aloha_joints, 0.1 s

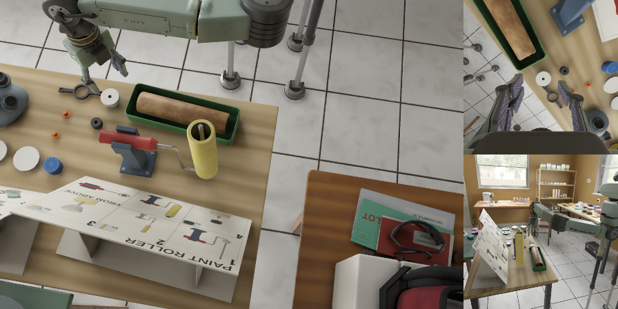R joints -3 102 87 91 82 96 37, 644 -357 896, 7 6 -100, 82 -57 3, 64. Torso joints 618. Base. Camera 1103 5 1790, -33 -5 -94, -16 99 1
[-0.061, 1.779, 1.510, 1.586, 1.437, 1.682, 0.640, 0.53, 0.618, 0.000, 0.000, 0.000]

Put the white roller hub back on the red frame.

[-0.042, 1.702, 1.545, 1.551, 1.454, 1.609, 0.579, 0.53, 0.618, 0.000, 0.000, 0.000]
